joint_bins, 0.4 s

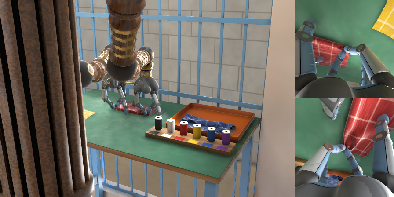R joints -46 36 34 58 -20 -90 45, 687 93 1, -1 -2 -100, 89 -45 0, 0, tips 0 -11 177, 124 0 174, 0 8 174, -115 0 177. L joints -34 27 55 80 -22 -96 -48, 681 281 2, 0 0 -100, -89 45 0, 0, tips 0 11 178, 116 0 177, 0 -7 174, -116 0 177. Torso joints 515. Base. Camera -651 -724 618, 81 49 -33, 51 -86 -2

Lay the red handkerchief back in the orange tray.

126 127 128 137 130 122 127 0 128 128 128 128 128 128 128 128 128 128 128 128 127 128 127 134 128 122 128 0 128 128 128 128 128 128 128 128 128 128 128 128 128 128 128 128
